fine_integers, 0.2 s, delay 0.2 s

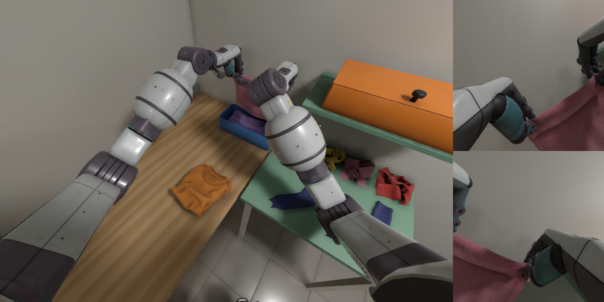R 757 -310 304, 43 -37 -82, 55 -62 56, 0, tips 24 56 150, 29 77 154, 6 70 155. L 899 -154 309, 36 -44 -82, -59 58 -56, 0, tips 22 -37 153, 30 -59 154, 6 -56 152. Base. Head -7 51. Camera 156 -10 694, 62 -8 -78, -12 -99 0
75733,-30982,30434,24039,9532,3764,0,2409,5574,15000,2945,7734,15439,633,7029,15514,89876,-15434,30871,-10688,26353,-8426,0,2246,-3749,15259,3014,-5906,15376,557,-5635,15229,0,0,0,-1217,8939

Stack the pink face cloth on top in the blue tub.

76168,-31523,28441,24499,9703,3571,0,2564,7988,13826,2899,5617,14626,696,5720,14842,90257,-16026,28994,-10843,26710,-7800,0,2560,-6948,14051,2792,-3765,14345,724,-4872,14818,-14,1,-2,-1220,8939
